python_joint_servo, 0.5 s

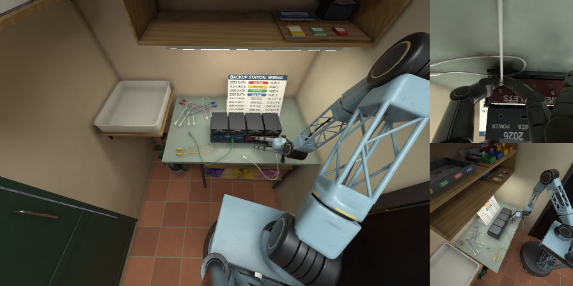R joints 17 47 11 134 -17 -40 -101, 664 -1 44, 65 19 -74, -27 96 1, 4, tips 0 -15 174, 30 126 156, 0 12 177, -30 126 155. Torso joints 597. Base. Camera 7 223 895, 53 16 -83, 28 -96 0
arm.servo_j([0.302, 0.821, 0.189, 2.345, -0.302, -0.702, -1.765])
arm.gripper.move(0.004)
arm.move_thumb(0.000, -0.015, 0.174)
arm.move_index(0.030, 0.126, 0.156)
arm.move_middle(0.000, 0.012, 0.177)
arm.move_ring(-0.030, 0.126, 0.155)
torso.move(0.597)
base.move(0.000, 0.000, 0.000)

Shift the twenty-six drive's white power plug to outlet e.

arm.servo_j([0.301, 0.824, 0.188, 2.344, -0.304, -0.712, -1.766])
arm.gripper.move(0.000)
arm.move_thumb(0.000, 0.013, 0.159)
arm.move_middle(0.000, -0.030, 0.150)
arm.move_ring(-0.030, 0.127, 0.155)
